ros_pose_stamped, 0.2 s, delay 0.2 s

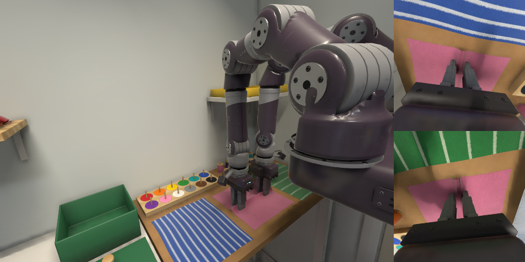R 347 -38 813, 1 0 -100, -100 0 -1, 19. L 350 98 813, 0 0 -100, 100 -1 0, 20. Base. Camera -58 519 1246, 81 -52 -25, -55 -83 -7
right_pose: {position: {x: 0.3466, y: -0.0379, z: 0.8134}, orientation: {x: -0.705, y: 0.709, z: -0.001, w: 0.004}}
right_gripper: {position: 0.0188}
left_pose: {position: {x: 0.3497, y: 0.0977, z: 0.8133}, orientation: {x: 0.711, y: 0.703, z: 0.000, w: 0.000}}
left_gripper: {position: 0.0203}
base: {forward: 0.0000, left: 0.0000, turn_left: 0.000}

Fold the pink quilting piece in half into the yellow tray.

right_pose: {position: {x: 0.3471, y: -0.0386, z: 0.8106}, orientation: {x: -0.706, y: 0.709, z: -0.001, w: 0.002}}
right_gripper: {position: 0.0137}
left_pose: {position: {x: 0.3501, y: 0.0978, z: 0.8106}, orientation: {x: 0.711, y: 0.703, z: -0.001, w: 0.000}}
left_gripper: {position: 0.0150}
